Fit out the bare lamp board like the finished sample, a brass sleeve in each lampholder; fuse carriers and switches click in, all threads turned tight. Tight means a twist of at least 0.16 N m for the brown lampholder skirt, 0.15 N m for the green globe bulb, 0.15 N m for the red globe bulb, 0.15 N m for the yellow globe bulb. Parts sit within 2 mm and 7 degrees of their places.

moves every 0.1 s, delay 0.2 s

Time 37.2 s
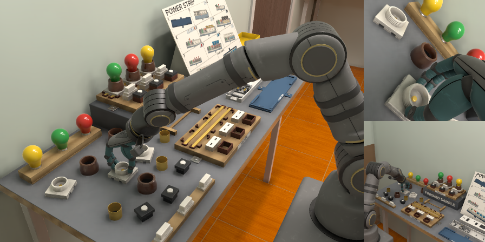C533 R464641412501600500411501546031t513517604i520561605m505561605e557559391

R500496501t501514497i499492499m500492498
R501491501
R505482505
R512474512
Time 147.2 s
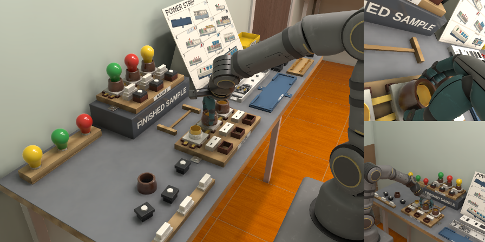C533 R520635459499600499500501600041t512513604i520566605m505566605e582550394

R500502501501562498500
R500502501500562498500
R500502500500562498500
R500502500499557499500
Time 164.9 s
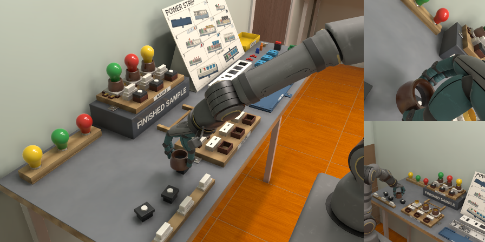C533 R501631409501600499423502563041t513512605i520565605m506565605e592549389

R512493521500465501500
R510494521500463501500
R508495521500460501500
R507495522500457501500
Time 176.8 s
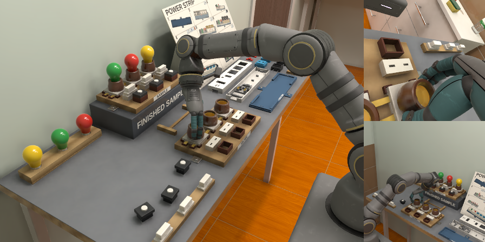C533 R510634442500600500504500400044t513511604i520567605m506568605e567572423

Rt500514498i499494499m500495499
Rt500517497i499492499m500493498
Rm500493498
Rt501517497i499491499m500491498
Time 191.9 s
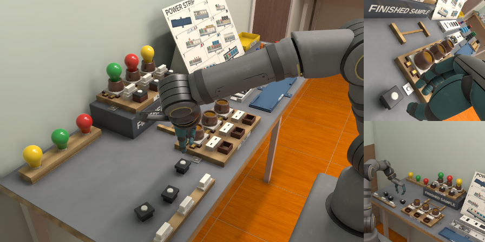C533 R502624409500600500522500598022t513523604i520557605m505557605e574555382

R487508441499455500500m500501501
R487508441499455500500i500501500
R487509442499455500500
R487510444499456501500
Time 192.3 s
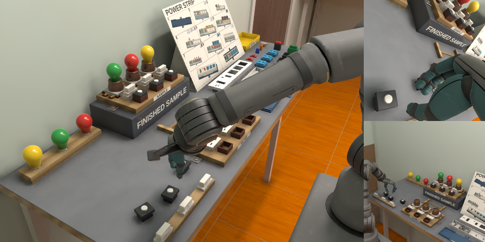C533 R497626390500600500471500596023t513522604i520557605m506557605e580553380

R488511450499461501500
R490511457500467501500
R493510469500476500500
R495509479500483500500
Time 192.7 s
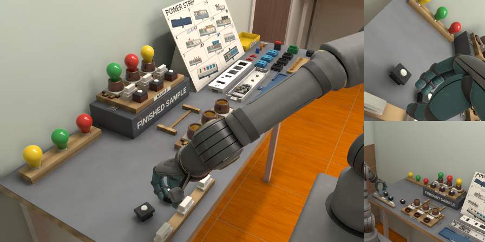C533 R493629372500600500430500571023t513521604i520557605m505557606e582552379

hold
R499503496
R500501500499499500500
hold
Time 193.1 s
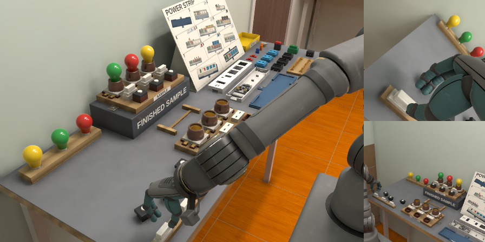C533 R491633363500600501415500553023t513521604i520557605m505557606e581553378

hold
hold
hold
hold
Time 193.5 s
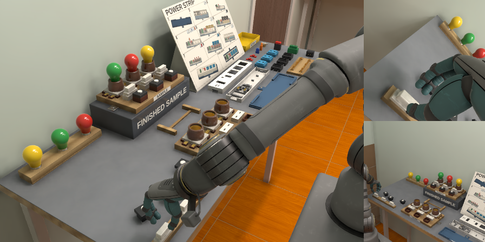C533 R491633363500600500415500553023t513521604i520557605m505557606e581553378

hold
R500499502
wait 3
R499504501
R499508501
R499513501
R500514500t500502500i500498500m500497499
R500512501t500504500i500496500m500494499
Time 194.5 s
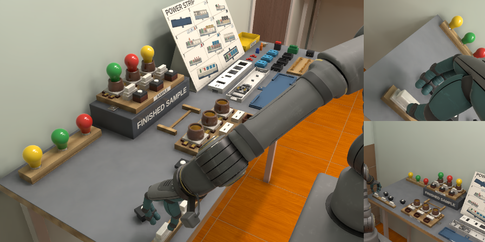C533 R491634363500600500415500553023t513521604i520557605m505557606e580553378

R500509501t500504500m500495500
Rt500504500i500496500m500496500
Rt500503500i500496500m500496500
Rt500503500i500496500m500495500
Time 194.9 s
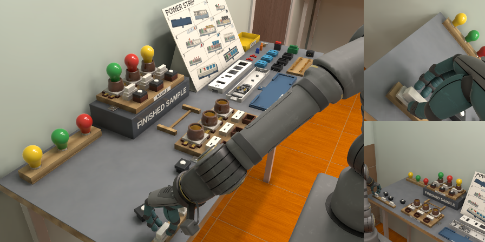C533 R491638363500600500415500553016t513525604i520554605m505552605e579554377

Rt500503500i500496500m500495500
Rt499499500i500495500m500501500
Rt500505499i499498500m500497499
Rt501515495i499494497m500493496
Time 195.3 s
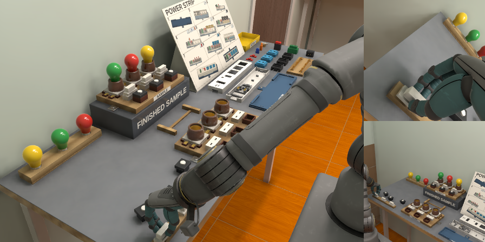C533 R491638363500600500415500553011t513526605i520550605m505549606e579554377

Rt503525490i498491495m499488494
R500500501t503526489i498489495m499487494
Rm499487494
R500496501i498488496
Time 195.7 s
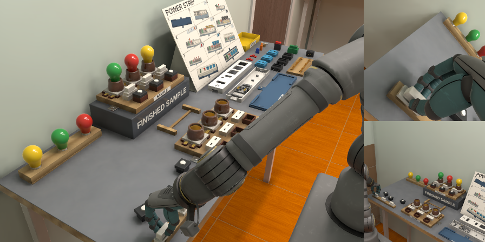C533 R491639363500600500415500553008t513528604i520549605m505548605e579554377

R500490501
R500483502
R499477504
R496474513
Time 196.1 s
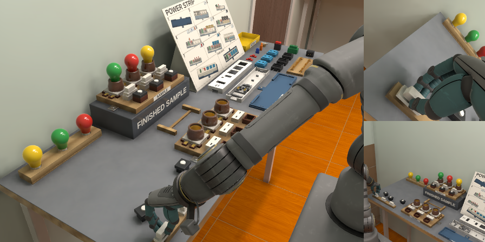C533 R491637363500600500415500553007t513528604i521548605m507548605e579554378

R492474527
R488477544
R486479558500500501500
R487482568
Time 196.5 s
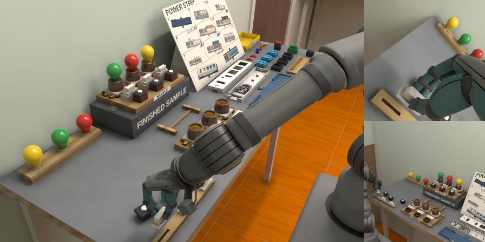C533 R489629367500600500415500553007t513528604i521548605m507548605e581552379

R489483573
R493486575500500501500
R497487575
R503488575500500502500
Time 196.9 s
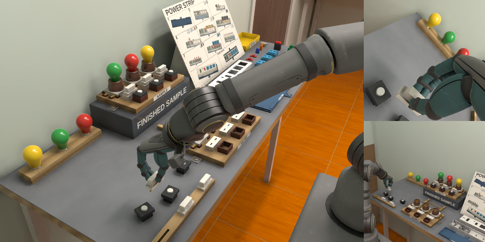C533 R485624388499600500415500553007t513528604i521548605m507548605e583551384

R508489575
R514491575
R520492573
R527493571501500501500
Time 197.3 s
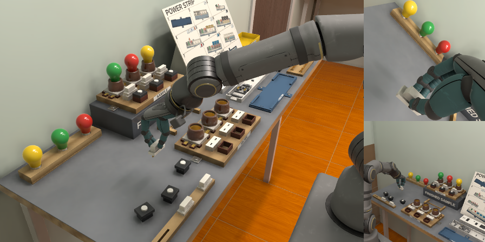C533 R486620412498600500415499553007t513528604i521548605m507548605e585551388

R534494568
R540496564501500501500t504525488i497489495m497486492
R546498560500500501500
R551499556
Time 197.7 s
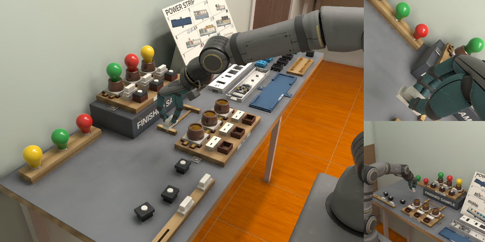C533 R493618432497600500415498553007t513528604i521548605m507548605e588550392

R555502552500500501500t503524489i498487495m500488494
R559504547
R562506543
R563509539
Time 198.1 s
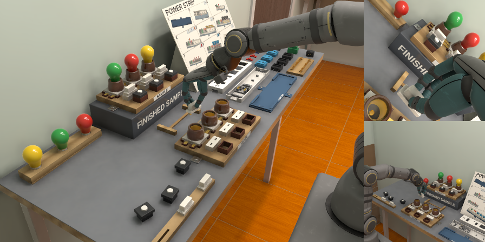C533 R510618452496600500415496553007t515529604i520550605m504548605e593549393

R564512535t501524489
R558517529500500500500
R549522523
R534523516
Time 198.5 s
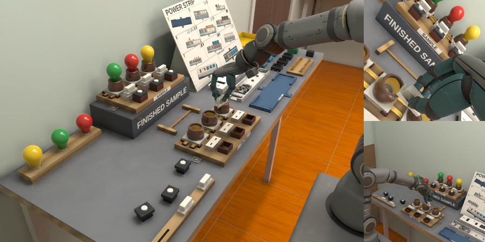C533 R531621464495600500415496553007t515529604i521549605m505548605e598549393

R520522509500500500500
R509516504
hold
hold
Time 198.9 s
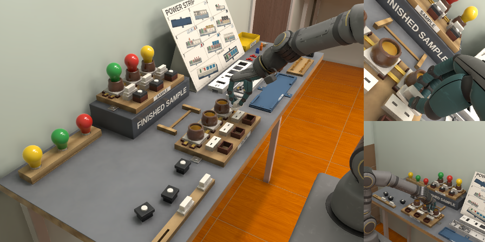C533 R541627469495600500415495553007t515529604i521549605m505548605e599549394

hold
Rt500524489
R499500500
hold
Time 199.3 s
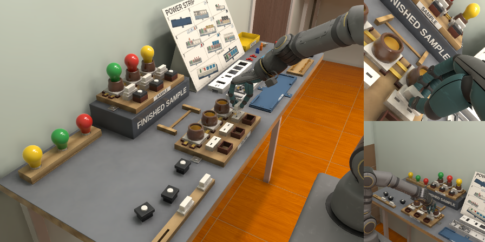C533 R542630469495600500415495553007t515529604i521549605m505548605e598549395

hold
R499501500
R499501499
hold
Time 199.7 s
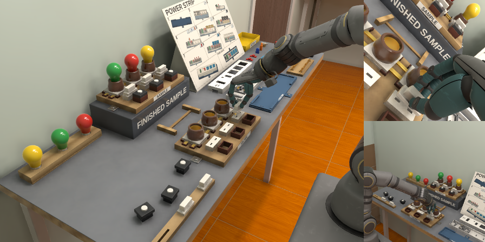C533 R542630469495600500415496553007t514529604i521549605m505548605e598549395

hold
hold
hold
R500499501501496499500
R501500502502494499500
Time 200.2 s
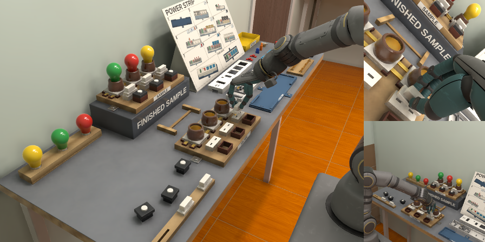C533 R542630469495600500415496553007t514529604i521549605m505548605e598549395

R501501502502494499500
R501502502
R501503501
R500504500
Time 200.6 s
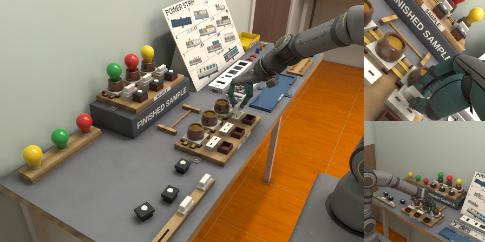C533 R542630469496600502412495548007t514529604i521549605m505548605e598549395

R500504500
R500505500
R500505500
R500505500
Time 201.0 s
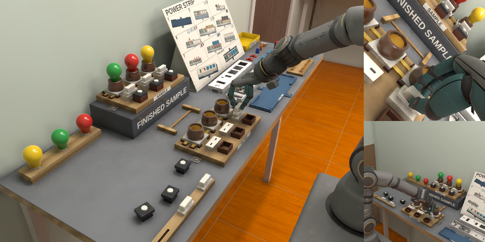C533 R542631469496600502412495548007t514529604i521549605m505548605e597549396

Rt501523490i496487494
R499504501
R499503501
hold
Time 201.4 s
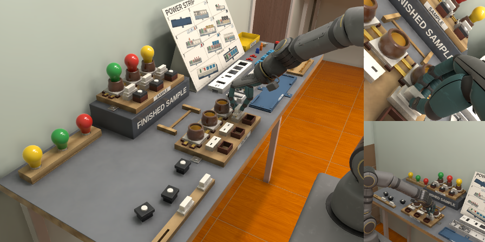C533 R542632469496600502412495548007t514529604i520549605m505548605e597549396

hold
R500506500
R500510500
R500513500
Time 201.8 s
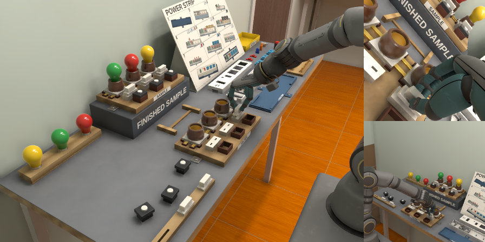C533 R542632469496600502412495548007t513529604i519549605m505548605e597549396

R500514501
hold
R500508501t503525489i499488495
R500503501
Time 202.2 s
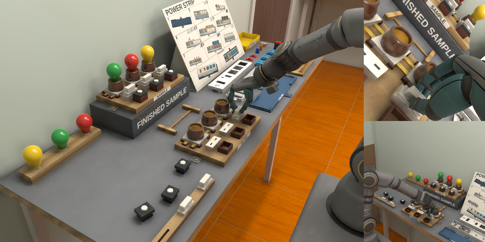C533 R542634469495600502412495548007t513529604i518549605m505548605e596550397

R500498501
R500497501
hold
hold
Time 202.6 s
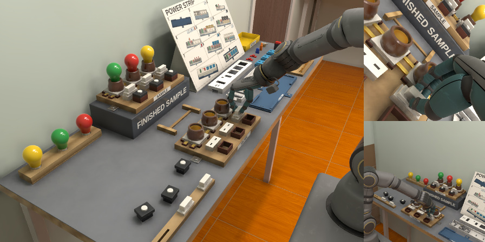C533 R542634469495600502412495547007t514529604i519549605m505548605e596550397

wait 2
Rt501513496i499494498m500493497
R500499500t499500500i500499500m500499500
Rt500499500i500501500m500501500
Rt500499500i500502500m500502500
Rt500499499i500502499m500502499
R500499500t500498499i500502499m500502499
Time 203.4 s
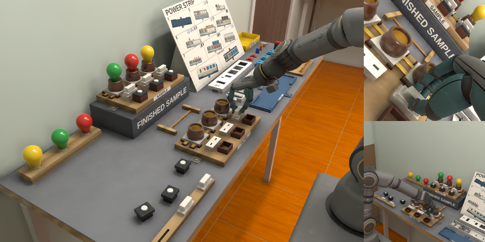C533 R542634469496600502412495548010t514527604i520550605m506549606e596549397

R500494500t500497500i500502500m500502500
R499489500t500497500i500504500m500505500
R495485496t500497501i500504501m500505500
R488484490t499498501
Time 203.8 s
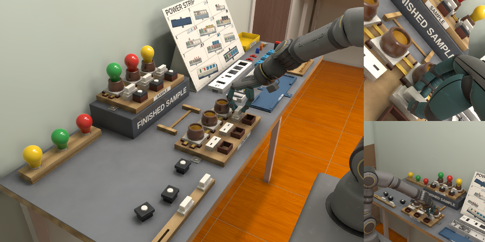C533 R542633469496600502412495548016t514524604i520553605m506552605e597549396

R477486479
R466488469500501499500
R458491459
R455493452
